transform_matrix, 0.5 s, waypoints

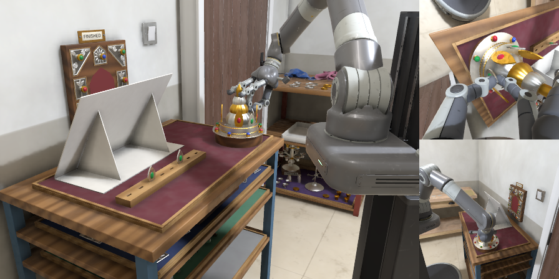R 260 -511 122, 38 34 -86, 65 57 51, 0, tips 0 3 168, 30 126 155, 0 23 180, -30 127 155. Base. Camera 409 871 486, 2 -94 -34, -100 -2 0
matrix: -0.663 0.647 0.376 0.260 0.749 0.568 0.341 -0.511 0.007 0.508 -0.861 0.122; gripper: 0.000; thumb: 0.000 0.003 0.168; index: 0.030 0.126 0.155; middle: 0.000 0.023 0.180; ring: -0.030 0.127 0.155
base: 0.000 0.000 0.000

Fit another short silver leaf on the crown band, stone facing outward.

matrix: -0.663 0.648 0.375 0.260 0.748 0.569 0.341 -0.511 0.008 0.506 -0.862 0.121; gripper: 0.017; thumb: 0.000 -0.013 0.176; middle: 0.000 0.026 0.179
